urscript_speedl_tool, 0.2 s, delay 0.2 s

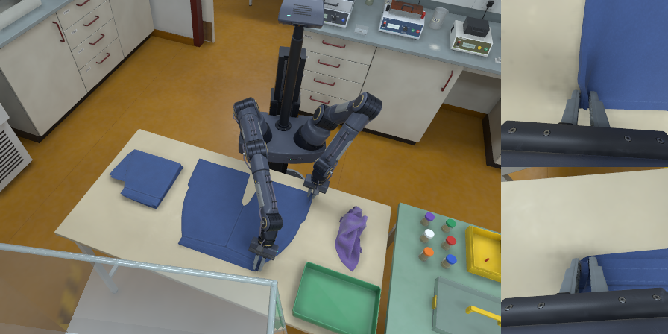R 95 1392 603, -20 87 -45, -94 -4 35, 14. L 362 1396 978, -6 100 2, -94 -6 35, 14. Base. Camera 1410, 4 77 63, 100 -5 0

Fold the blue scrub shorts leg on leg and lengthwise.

speedl(in_tool([0.001, 0.010, 0.001, 0.00, 0.00, 0.00]), a=5) # right
rq_move(239) # right
speedl(in_tool([0.000, 0.007, -0.001, 0.00, 0.00, 0.00]), a=5) # left
rq_move(239) # left
set_base([0.000, 0.000, 0.00])
